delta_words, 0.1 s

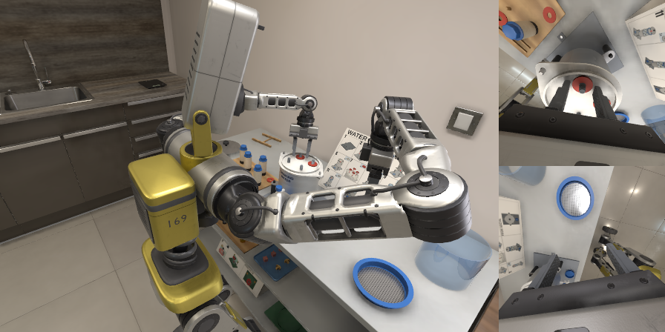R 330 415 582, 0 100 0, -44 0 -90, 88. L 227 547 992, -5 98 -20, 97 0 -24, 43. Base. Camera 767, 1 53 85, 100 -3 0

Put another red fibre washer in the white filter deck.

R right 0 L left 4 up 25 away 1 cw 1 B500500500
